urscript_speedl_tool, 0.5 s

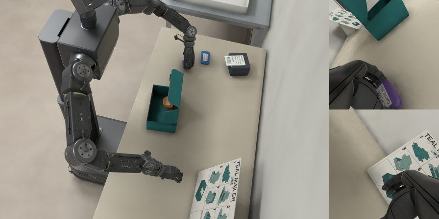R 112 1471 570, 13 99 -7, 99 -12 9, 62, tips 12 2 105, 18 77 105, 3 77 105, -10 77 102, -23 75 92. L 214 1552 1324, 0 100 0, -3 0 100, 51, tips 13 -8 105, 18 -71 105, 3 -71 105, -11 -69 102, -23 -68 92. Base. Camera 2373, 5 84 54, 100 -6 0

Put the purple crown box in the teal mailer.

speedl(in_tool([0.000, 0.000, 0.000, 0.00, 0.00, 0.00]), a=5) # right
rq_move(59) # right
set_thumb([0.000, 0.000, 0.000]) # right
set_index([0.000, 0.000, 0.000]) # right
set_middle([0.000, 0.000, 0.000]) # right
set_ring([0.000, 0.000, 0.000]) # right
set_little([0.000, 0.000, 0.000]) # right
speedl(in_tool([-0.002, -0.001, -0.114, 0.00, 0.00, 0.00]), a=5) # left
rq_move(140) # left
set_thumb([0.000, 0.000, 0.000]) # left
set_index([0.000, 0.000, 0.000]) # left
set_middle([0.000, 0.000, 0.000]) # left
set_ring([0.000, 0.000, 0.000]) # left
set_little([0.000, 0.000, 0.000]) # left
set_base([0.000, 0.000, 0.000])
